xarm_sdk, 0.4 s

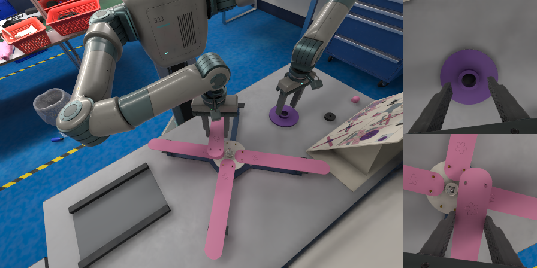R 535 -28 138, 0 -1 -100, -51 -86 1, 52. L 501 308 53, -1 0 -100, 7 -100 0, 66. Base. Camera 887 -167 680, -56 13 -82, 39 91 -12
right.set_servo_cartesian([535.4, -28.5, 137.7, 179.5, 0.0, -30.4])
right.set_gripper_position(344)
left.set_servo_cartesian([500.6, 308.1, 53.2, -180.0, 0.4, 3.9])
left.set_gripper_position(439)
base.move(0.0, 0.0, 0.0)

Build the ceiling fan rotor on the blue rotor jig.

right.set_servo_cartesian([508.5, 53.2, 102.0, 180.0, -0.3, -35.8])
right.set_gripper_position(278)
left.set_servo_cartesian([500.5, 308.4, 53.2, -180.0, 0.4, 3.9])
